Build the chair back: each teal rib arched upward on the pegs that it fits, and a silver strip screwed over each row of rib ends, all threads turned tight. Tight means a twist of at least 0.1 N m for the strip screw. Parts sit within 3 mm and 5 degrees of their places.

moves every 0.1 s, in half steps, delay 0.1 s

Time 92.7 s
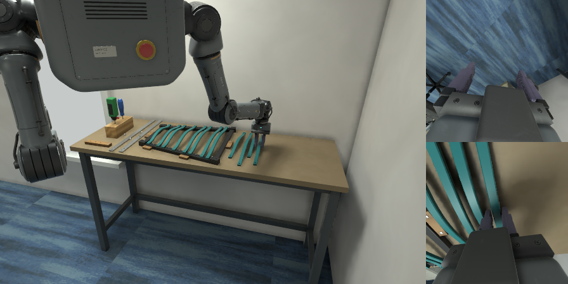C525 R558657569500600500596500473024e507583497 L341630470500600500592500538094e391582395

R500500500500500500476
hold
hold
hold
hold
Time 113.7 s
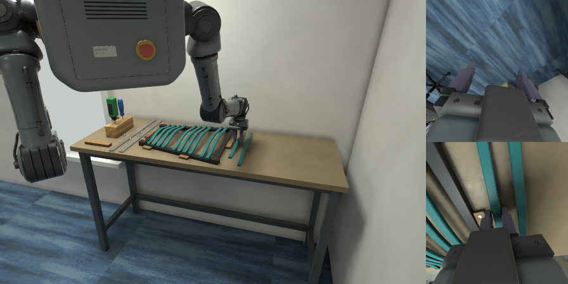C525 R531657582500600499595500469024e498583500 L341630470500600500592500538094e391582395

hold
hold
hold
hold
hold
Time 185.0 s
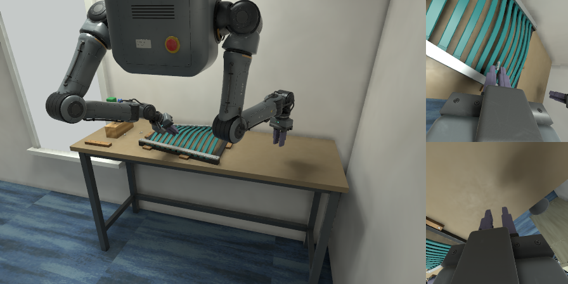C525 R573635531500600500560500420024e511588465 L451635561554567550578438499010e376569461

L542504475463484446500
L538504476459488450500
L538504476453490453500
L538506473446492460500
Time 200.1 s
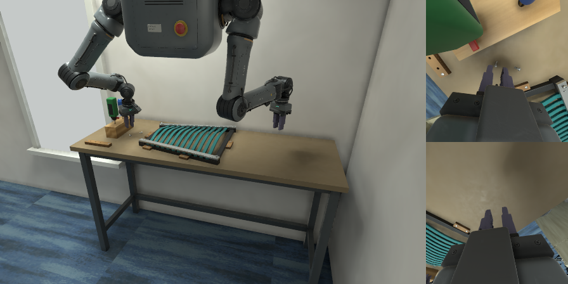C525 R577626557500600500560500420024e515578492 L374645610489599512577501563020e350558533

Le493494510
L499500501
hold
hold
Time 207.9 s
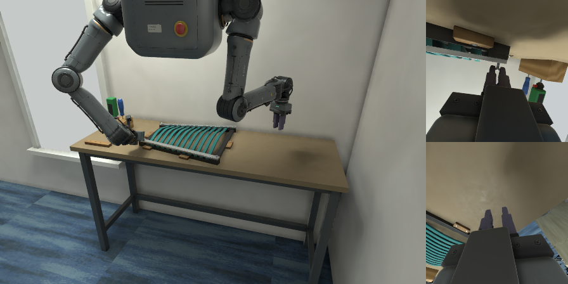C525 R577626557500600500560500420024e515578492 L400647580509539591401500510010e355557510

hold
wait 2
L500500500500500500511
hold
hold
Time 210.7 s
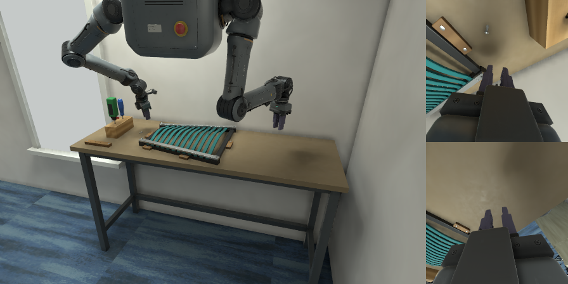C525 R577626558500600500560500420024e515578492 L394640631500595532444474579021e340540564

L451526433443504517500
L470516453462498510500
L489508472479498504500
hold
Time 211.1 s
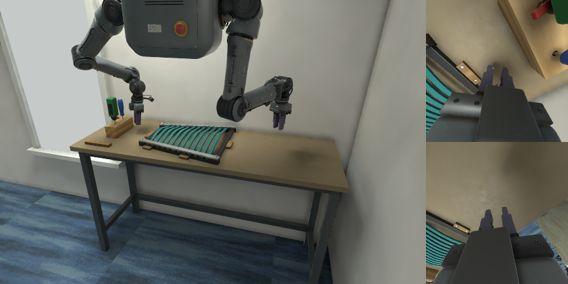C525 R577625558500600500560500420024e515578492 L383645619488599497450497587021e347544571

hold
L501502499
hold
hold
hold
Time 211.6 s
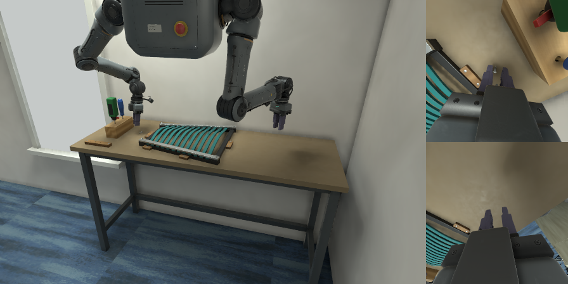C525 R577626557500600500560500420024e515578492 L383646617488599493450500587021e348545572

L520526511499502499500
L538550521499504499500
L540552520
L525544514501502501500
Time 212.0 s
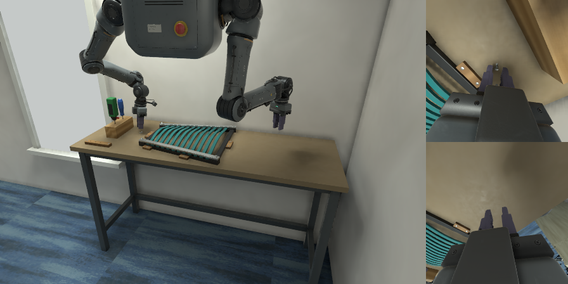C525 R577626557500600500560500420024e515578492 L388653620488599493452501588021e353549574

L510534504
L504524501
L500512500
hold
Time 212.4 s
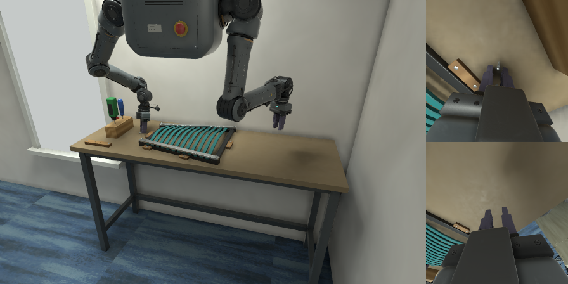C525 R577626557500600500560500420024e515578492 L391660621487599493452500588021e359553576

hold
L500500500
L500500500500500500479
hold
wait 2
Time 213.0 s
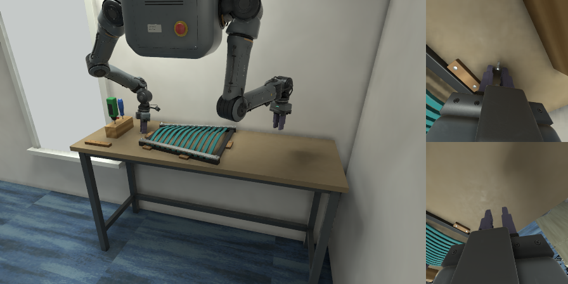C525 R577626557500600500560500420024e515578492 L390660622488599493452500588014e359553576

hold
hold
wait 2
L500466500e487492493
L504434501503500500500
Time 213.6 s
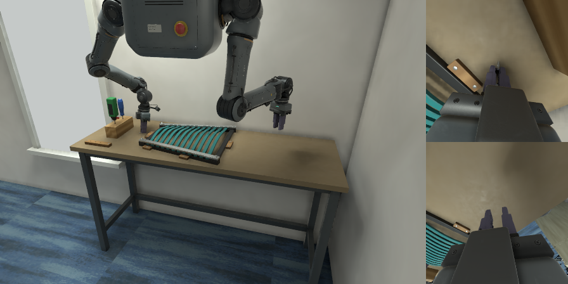C525 R577626557500600500560500420024e515578492 L391659621488599493452500588010e359553576

L523426506514502500500
L549432510527504499500
L578452510531504497500
L593470512531502494500
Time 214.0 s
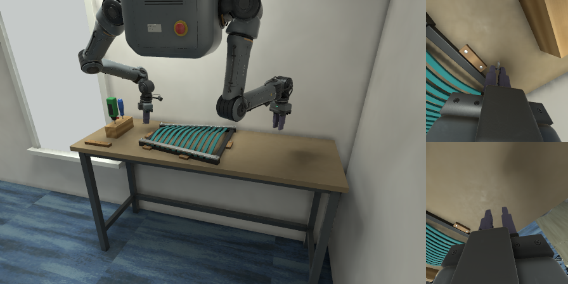C525 R577626557500600500560500420024e515577492 L398643623488599508454488588010e352549573

L602476512531502489500
L602474512528502486500
L600476510525500483500e510518490
L603478510523498477500
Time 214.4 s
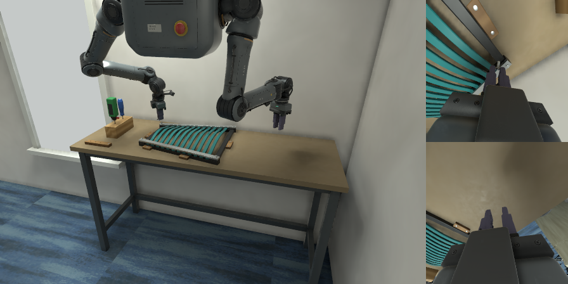C525 R577626557500600500560500420024e515577492 L421638626497595530453473584010e354551571

L605480506520500475500
L606482507517502472500
L606488504513502467500
L607492503510504465500
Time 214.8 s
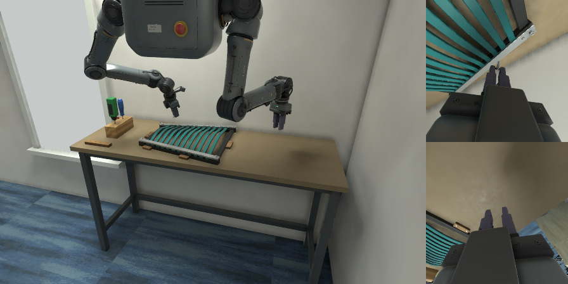C525 R577626557500600500560500420024e515578492 L444634627515589542447471580010e357555571

L610498500507506462500e531524497
L609500499506508460500e535528493
L607504497504510459500e538528493
L607508497504512459500e545528494
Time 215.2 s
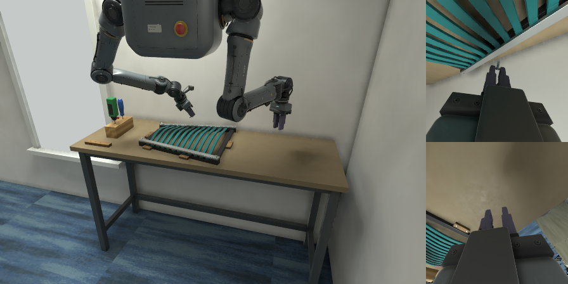C525 R577626557500600500560500420024e515578492 L468633626542579544444484581010e364560571

L606512496506514460500e551528494
L606516493509516460500e559530494
L605518492509518460500e566530496
L602520492510518462500
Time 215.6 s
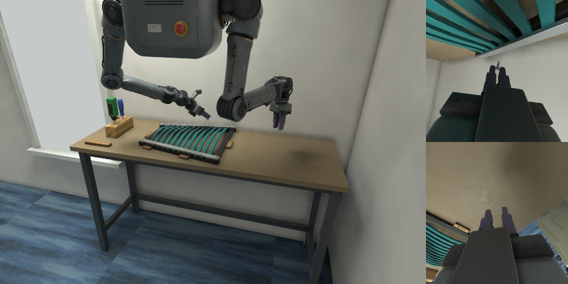C525 R577626557500600500560500420024e515578492 L492636625568561541451496587010e376566570

L593520492511518469500
L581518490510516473500
L551512494506510483500
L521506499504504493500
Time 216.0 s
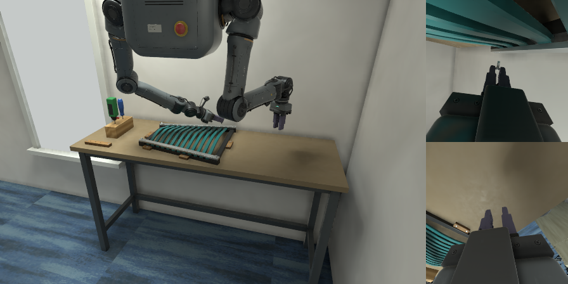C525 R577626557500600500560500420024e515578492 L512640623584540535461500592010e393571570

L504504499501502499500
hold
hold
L527506513
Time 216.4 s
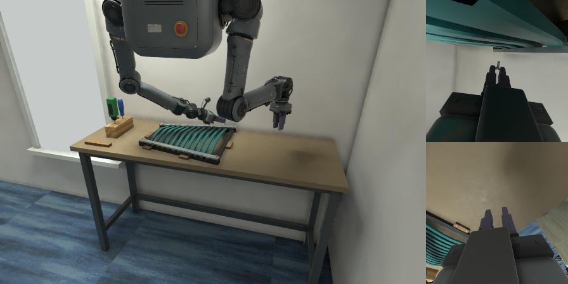C525 R577626557500600500560500420024e515578492 L513641623585539535462500593010e397572571

L555514524
L566512527
L557512523
L538514516
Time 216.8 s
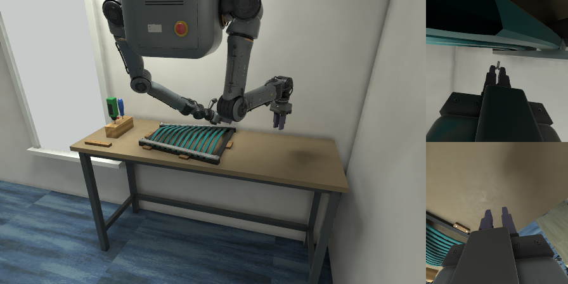C525 R578625557500600500560500420024e515578492 L524643628586538535463500593010e409571573

L524514510
L513514504
L504512501
L500508500
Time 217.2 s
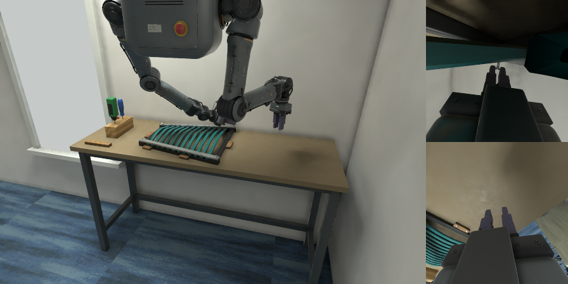C525 R577626557500600500560500420024e515578492 L529646630585539535462500593010e420569574

hold
hold
L499506501
L499512501
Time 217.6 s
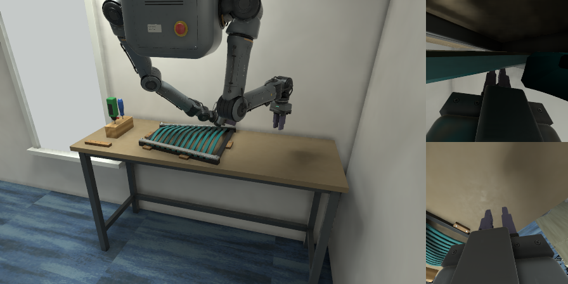C525 R577626557500600500560500420024e515578492 L529647630585539535462500593010e421569574

hold
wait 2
L500498500500500500511
hold
hold
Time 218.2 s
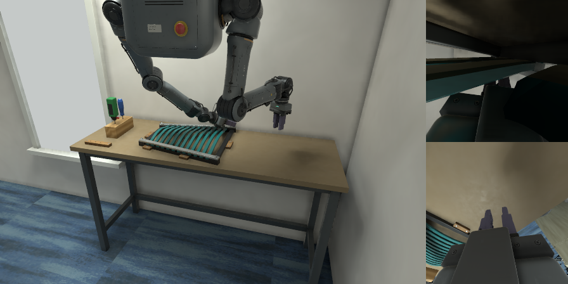C525 R577626557500600500560500420024e515578492 L529648630585539535462500593010e423569574

hold
hold
hold
L500502500
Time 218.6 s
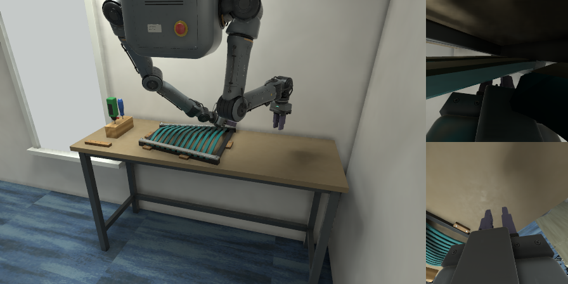C525 R577626557500600500560500420024e515578492 L529648630585539535462500593021e423569574

hold
hold
hold
R500496500 L500496500
R500488500e500486500 L500486500e501488499
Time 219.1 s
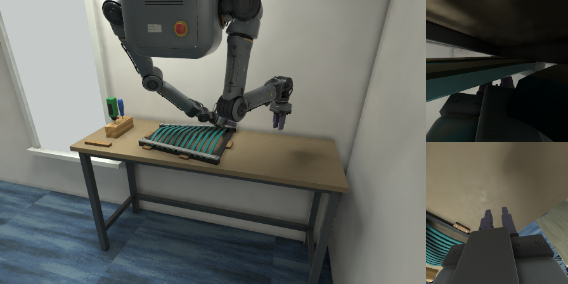C525 R577625557500600500560500420024e515578492 L529648630585539535462500593021e423569574

R500474500e500472500 L500474500e503472497
R500462500e500462500 L500462500e500462500
R500452500e500460500 L499454499e490462501
R500450500e501460501 L499452499e487462501
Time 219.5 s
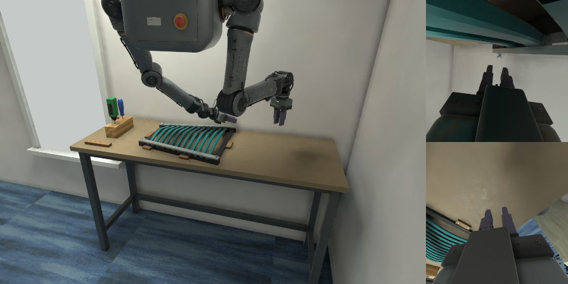C525 R577618557500600500560500420024e515572492 L529641630585539535462500593021e423564574

R500456500e501462501 L500456500e494462500
R500460500e500462500 L501460499e500462500
R500462500e500460500 L501462499e501460499
R500462500e500460500 L500462500e503460500
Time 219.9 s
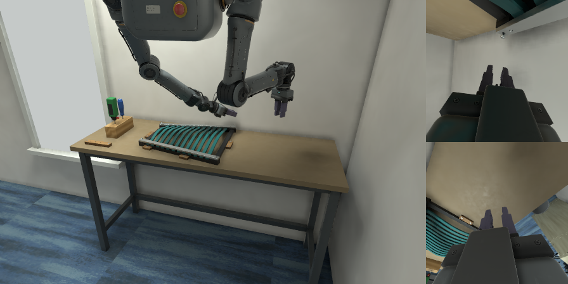C525 R577608557500600500560500420024e515564492 L529631630585539535462500593021e421555574

R500462500e500460500 L500462500e503460500
R500462500e500460500 L500460500e500460500
R500462500e500460500 L500462500e500460500
R500462500e500460500 L500464500e503460500
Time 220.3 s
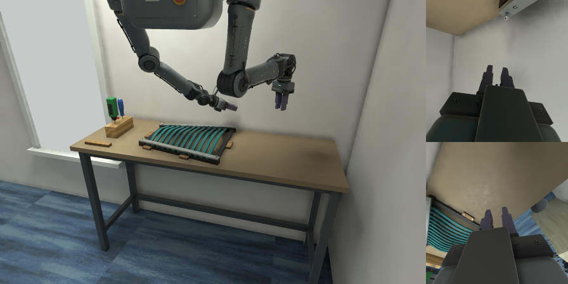C525 R577600557500600500560500420024e515555492 L529622630585539535462500593021e421546574

R500464500e500460500 L500462500e503460500
R500470500e499460499 L500468500e510458499
R500482500e499470499 L500482500e514468497
hold
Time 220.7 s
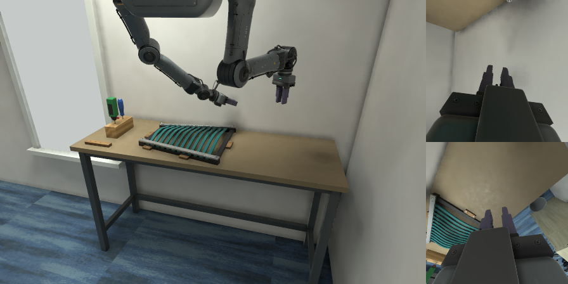C525 R577592557500600500560500420024e515546492 L529615630585539535462500593021e422537574

hold
hold
hold
R500498500
L486496503496498499500
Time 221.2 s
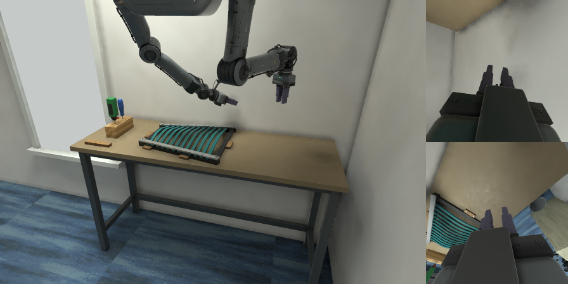C525 R577592557500600500560500420024e515544492 L529615630585539535462500593021e423535574

L455488508487490496500
L424482514479480493500
L408478518467472487500
L402474521459466482500
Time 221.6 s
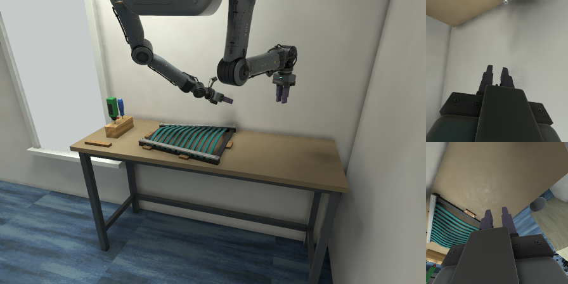C525 R577592557500600500560500420024e515544492 L520613631584540538455510589021e411538572

L402474521456462479500
L401476520456458479500
L404476520459458479500
L404476520460458477500e444502443
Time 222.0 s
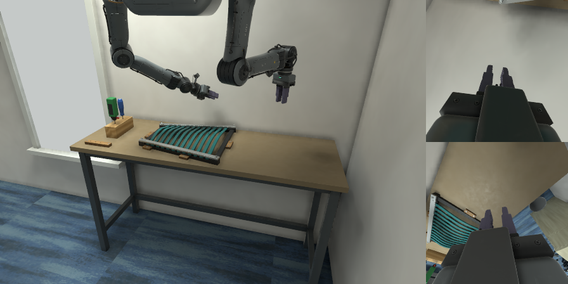C525 R577592557500600500560500420024e515544492 L498607636577542548436544563021e391540564

L404476520462454476500
L405480515465454476500
L404482514468452476500
L401482511469450477500
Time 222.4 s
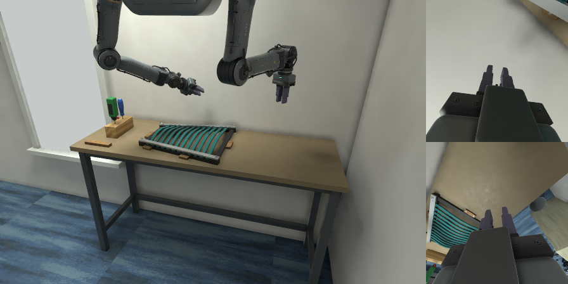C525 R577592557500600500560500420024e515544492 L476602640566546559431569523021e379540551

L401484505470450479500
L401486503472448477500
L401488500473446479500
L402492496475446480500e496496439
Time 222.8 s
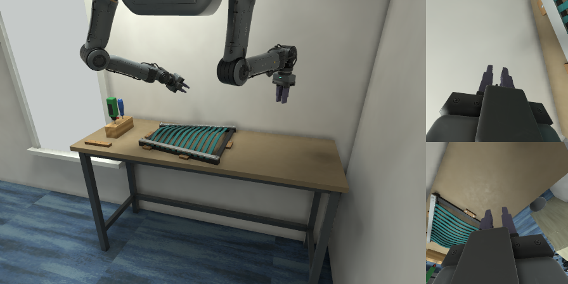C525 R577592557500600500560500420024e515544492 L454598642549551571444581480021e372538538

L402494493475446480500e503498441
L404496488477446480500e507496445
L404498486477444483500e511496449
L407500483477444483500e517498455
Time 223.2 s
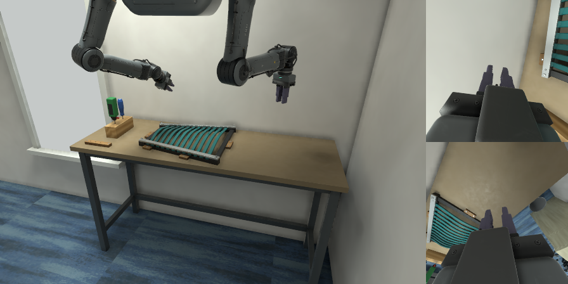C525 R577592557500600500560500420024e515544492 L432596640527560575473580446021e372537525

L410500480476444482500e521500459
L410502474475444483500
L411504473473446484500
L412506472473446484500
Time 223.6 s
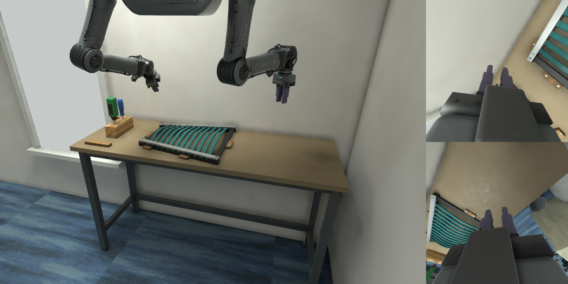C525 R577592557500600500560500420024e515544492 L411596636504572569512569428021e375537516

L414504470473446484500
L415504469472446483540e555516493
L417504470470446482540e575522507
L418504469470448482540e588526526
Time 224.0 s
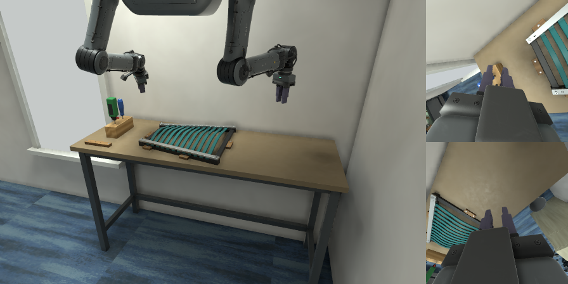C525 R577592557500600500560500420024e515544492 L391597629488585550550549429021e384539512

L417504467469450480540
L417504467466450480540
L417502467465452479540
L417500467469454477527
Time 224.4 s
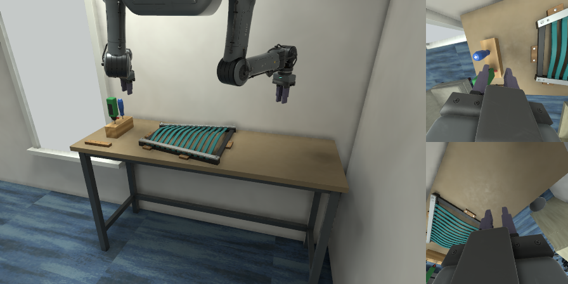C525 R577592557500600500560500420024e515544492 L372598621487596523581523447043e404544522

L424502469476458479500
L436500476483468486500
L460498489490482493500
L483500497
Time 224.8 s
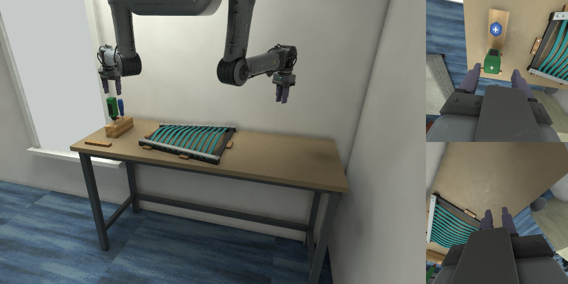C525 R577592557500600500560500420024e515544492 L355599614499600502596502473070e407546538

L496500501499498499500
L499500501
hold
hold
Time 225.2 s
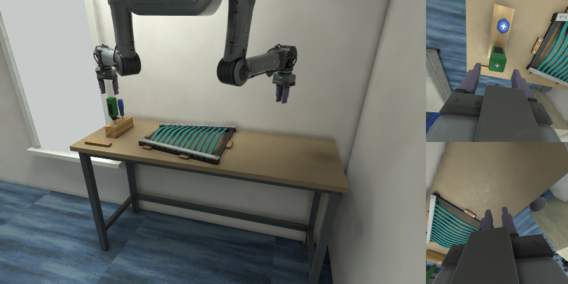C525 R577592557500600500560500420024e515544492 L353598614500600500597500476070e406546541

L501532501500502503500
L503566503500504503500
L503582500500504500500
L500582503500504500500
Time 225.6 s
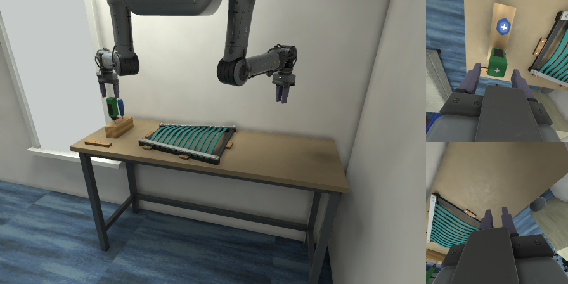C525 R577592557500600500560500420024e515544492 L353606614499600500597501475070e404546539

L500568503
L500550500
L500526500
hold
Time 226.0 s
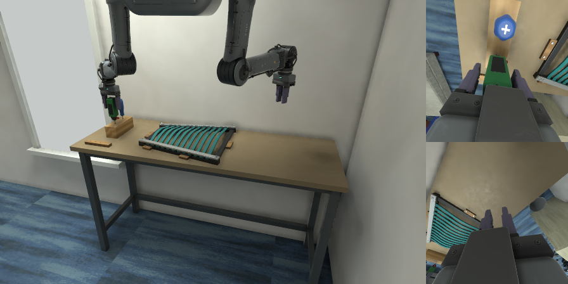C525 R577592557500600500560500420024e515544492 L353621614499600499596500473070e401545541

L500500500
L501500499501500501460
L501500499500500500460
L500500500500500500460
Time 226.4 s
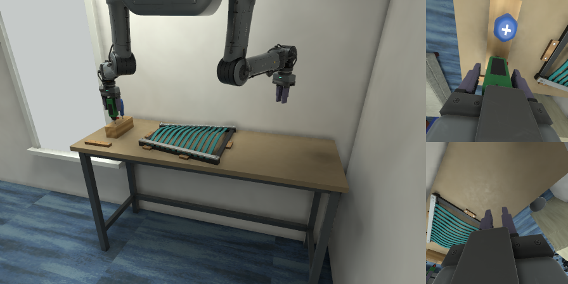C525 R577592557500600500560500420024e515544492 L353622614499600500596501473070e401545540

hold
hold
L500500500500500500460
L500500500500500500460
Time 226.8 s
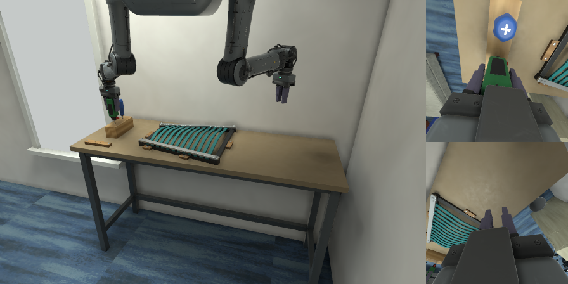C525 R577592557500600500560500420024e515544492 L353622614499600500596501473047e401545540

L500500500500500500490
L500500500500500500490
L500500500500500500490
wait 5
L500464500
L501426501
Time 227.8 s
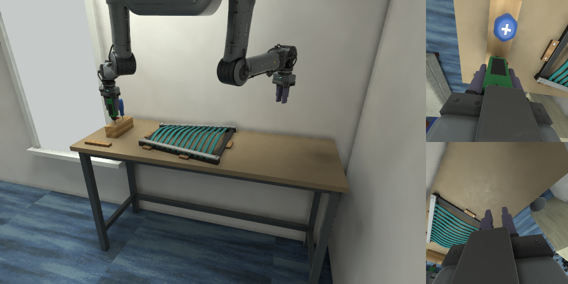C525 R577592557500600500560500420024e515544492 L353622614499600500596501473047e401545540

L507406501
L520406503500498500500
L557440506501494499500
L592480510500492497500
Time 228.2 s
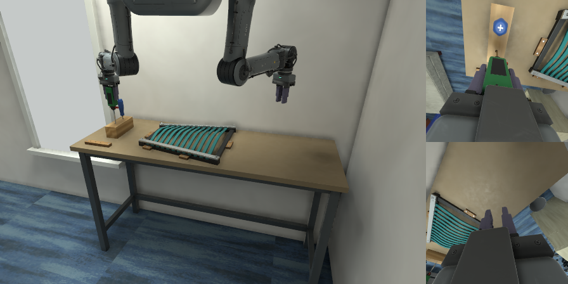C525 R577592557500600500560500420024e515544492 L355604614499600500596501474047e405546538

L606498519499492499500
L602498528500492500500
L598498538501490499500
L599498545501490499500
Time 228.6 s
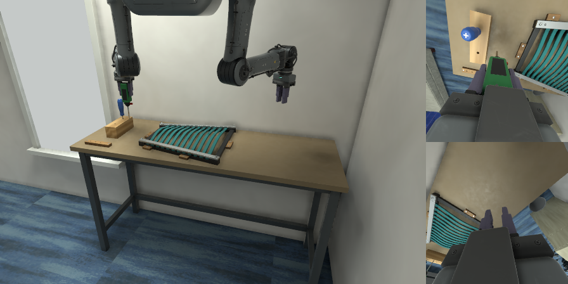C525 R577592557500600500560500420024e515544492 L377601618499600500598501480046e408546533

L596498551500490500500
L592498553499490499500
L592496555500492497500
L590502554501492499500
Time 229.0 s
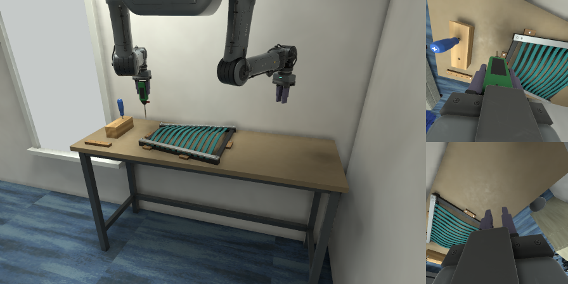C525 R577592557500600500560500420024e515544492 L398602629500600500599500488046e406546538

L573524543501492499500
L552542530501494499500
L528534514
L508516506500498500500
